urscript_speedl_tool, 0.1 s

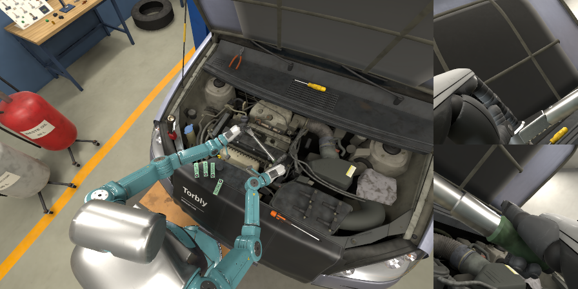R 288 1040 417, 55 69 48, 74 -66 11, 0, tips 65 98 76, 21 33 74, 4 36 70. L 106 945 607, 78 38 49, -34 93 -17, 0, tips 21 -44 80, 18 -49 125, 6 -43 75. Base. Camera 2006, -6 88 48, 100 7 0

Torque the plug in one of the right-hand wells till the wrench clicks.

speedl(in_tool([-0.007, -0.013, -0.011, -0.08, -0.04, 0.14]), a=5) # right
rq_move(255) # right
set_thumb([0.000, 0.000, 0.000]) # right
set_index([0.000, 0.000, 0.000]) # right
set_middle([0.000, 0.000, 0.000]) # right
speedl(in_tool([0.000, 0.000, 0.000, 0.00, 0.00, 0.00]), a=5) # left
rq_move(255) # left
set_thumb([0.000, 0.000, 0.000]) # left
set_index([0.000, 0.000, 0.000]) # left
set_middle([0.000, 0.000, 0.000]) # left
set_base([0.000, 0.000, 0.00])
